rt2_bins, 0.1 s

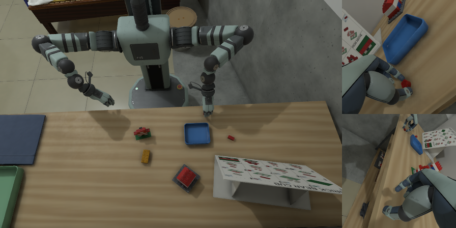R 377 -202 62, 2 4 -100, 36 93 5, 21, tips 12 15 105, 13 62 105, 5 37 62, -8 34 55. L 435 303 13, 5 1 -100, -100 -5 -5, 8, tips 13 -24 104, 13 -54 105, 6 -36 62, -8 -34 55. Base. Camera 911 158 1037, -42 -3 -91, 2 100 -4

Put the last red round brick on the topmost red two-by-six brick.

0 128 128 128 128 128 128 187 128 128 128 128 128 128 128 128 128 128 128 128 128 128 134 128 128 128 238 128 131 129 127 126 128 128 128 130 128 128 131 128 128 128
